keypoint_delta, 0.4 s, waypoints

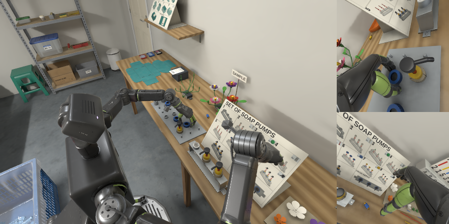R 260 580 367, 0 100 0, 89 0 45, 96, tips 15 -12 123, 21 106 124, 4 106 125, -13 107 122, -28 104 102. L 42 824 844, 0 100 -1, -92 0 39, 52, tips 15 -13 124, 24 -80 126, 7 -80 125, -10 -40 66, -21 -39 59. Base. Camera 849, -6 65 76, 100 9 0

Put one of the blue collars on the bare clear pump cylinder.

R500500500500501499500500499 L500501499509500497492499504t500493500i500505500m500505499r500500499l500500499 B500500500
